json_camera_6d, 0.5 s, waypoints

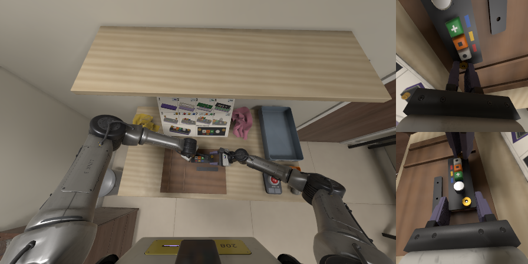R 89 160 796, -86 16 48, 3 -93 36, 52. L -44 135 790, 0 36 93, -54 79 -30, 14. Base. Head 0 69. Camera 833, 0 -36 -93
{"right": {"position": [0.089, 0.160, 0.796], "rotation": [-0.502, -0.329, -0.800, 0.031, -0.931, 0.363], "gripper": 0.052}, "left": {"position": [-0.044, 0.135, 0.790], "rotation": [0.844, 0.501, -0.193, -0.537, 0.787, -0.304], "gripper": 0.014}, "base": [0.000, 0.000, 0.000], "head": [-0.001, 1.200]}

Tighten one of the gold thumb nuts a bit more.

{"right": {"position": [0.089, 0.160, 0.796], "rotation": [-0.501, -0.331, -0.800, 0.035, -0.931, 0.363], "gripper": 0.042}, "left": {"position": [-0.042, 0.133, 0.790], "rotation": [0.726, 0.639, -0.253, -0.687, 0.676, -0.267], "gripper": 0.000}, "base": [0.000, 0.000, 0.000], "head": [-0.003, 1.200]}
